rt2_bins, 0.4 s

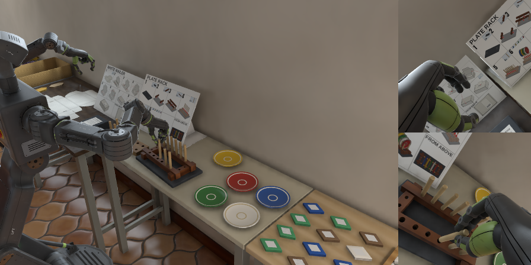R 470 -304 167, 0 1 -100, 100 -7 0, 4, tips 15 35 125, 24 53 125, 6 55 126, -10 42 60, -21 40 54. L 480 290 347, 17 -5 -98, -95 25 -18, 44, tips 15 -17 124, 24 -76 126, 6 -76 125, -10 -40 66, -22 -39 59. Base. Camera -357 -1463 998, 59 64 -49, 72 -69 -3

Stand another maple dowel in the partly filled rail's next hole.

0 130 125 119 128 128 128 255 128 128 128 128 128 128 128 128 128 128 128 128 128 128 128 128 128 128 128 128 128 138 128 128 128 128 128 128 128 128 128 128 128 128 128 128 128 128 128 128
